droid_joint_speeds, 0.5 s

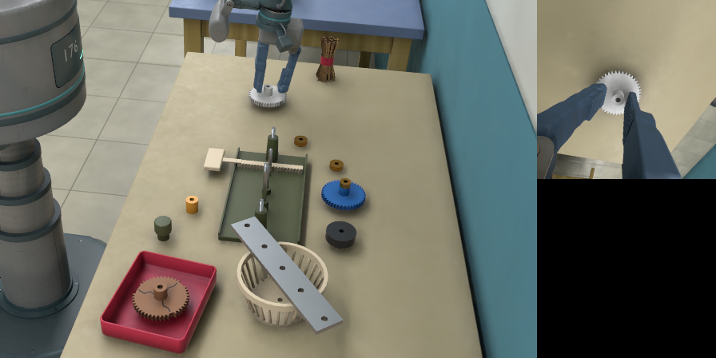R joints -13 57 103 1 27 -86, 524 112 43, -11 -2 -99, -98 -15 11, 32. Torso joints 256. Camera 656 -1173 771, -7 80 -60, 99 12 5

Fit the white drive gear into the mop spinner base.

[0.00, 0.04, -0.03, 0.00, -0.01, 0.00, 0.64, 0.000]
